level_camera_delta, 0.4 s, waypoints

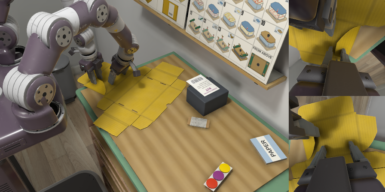R -170 786 1019, -34 90 26, 60 0 80, 76. L -261 778 999, 5 100 6, -58 8 -81, 28. Base. Camera 814, -4 67 74, 100 6 0

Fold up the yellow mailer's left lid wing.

R498507499500499499501 L501507502501500500500 B500500500
